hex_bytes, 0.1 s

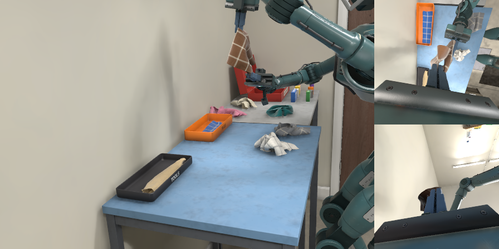R 228 216 1361, -48 -35 -80, 86 0 -52, 3. L 187 44 1360, -13 98 16, 86 20 -48, 2. Base. Camera 499, -2 28 96, 100 7 0

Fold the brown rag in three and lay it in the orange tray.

7A57FE7EA7F48DC7FFFF975F7DB7F77F3845808FEF800800800
